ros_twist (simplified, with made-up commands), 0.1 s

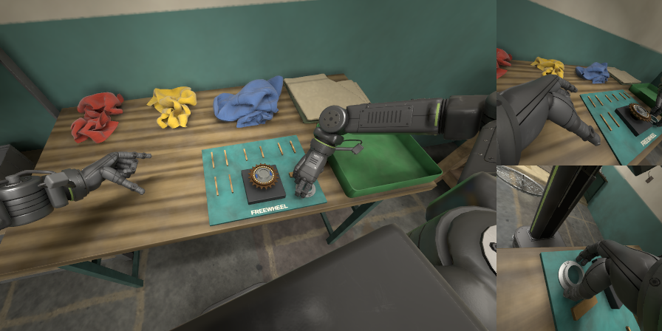R 341 -309 25, -1 1 -100, -50 87 1, 54, tips 12 6 105, 19 73 105, 5 73 106, -8 34 56, -17 33 50. L 472 89 150, -24 -81 -54, -96 29 -1, 61, tips 13 11 103, 13 -89 104, 5 -37 63, -8 -33 56, -18 -33 50. Base. Head -23 54. Camera 120 -29 567, 53 -23 -81, -39 -92 0

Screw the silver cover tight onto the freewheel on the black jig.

right_twist: {linear: {x: 0.000, y: 0.000, z: 0.000}, angular: {x: 0.00, y: 0.00, z: 0.00}}
right_gripper: {position: 0.048}
right_thumb: {thumb_x: -0.001, thumb_y: 0.048, thumb_z: 0.000}
right_index: {index_x: -0.001, index_y: -0.043, index_z: 0.000}
right_middle: {middle_x: 0.000, middle_y: -0.044, middle_z: 0.005}
right_ring: {ring_x: 0.000, ring_y: 0.000, ring_z: 0.000}
right_little: {little_x: 0.000, little_y: 0.000, little_z: 0.000}
left_twist: {linear: {x: 0.000, y: 0.000, z: 0.000}, angular: {x: 0.00, y: 0.00, z: 0.00}}
left_gripper: {position: 0.061}
left_thumb: {thumb_x: 0.000, thumb_y: 0.000, thumb_z: 0.000}
left_index: {index_x: 0.000, index_y: 0.000, index_z: 0.000}
left_middle: {middle_x: 0.000, middle_y: 0.000, middle_z: 0.000}
left_ring: {ring_x: 0.000, ring_y: 0.000, ring_z: 0.000}
left_little: {little_x: 0.000, little_y: 0.000, little_z: 0.000}
cmd_vel: {linear: {x: 0.000, y: 0.000}, angular: {z: 0.00}}
head: {pan: 0.00, tilt: 0.00}
